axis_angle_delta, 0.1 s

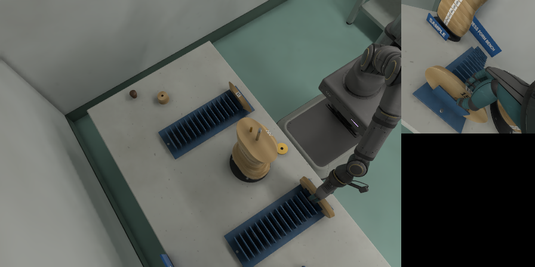R 472 258 79, 0 0 -100, 100 0 0, 25, tips 13 20 105, 18 58 105, 3 58 105. Base. Camera 895 234 1302, -15 -33 -93, -84 54 -6

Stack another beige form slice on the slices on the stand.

position: 0.0 0.0 0.0; gripper: 1.9; thumb: 0.0 0.6 0.0; index: 0.0 -0.5 0.0; middle: 0.0 -0.6 0.0
base: 0.0 0.0 0.0
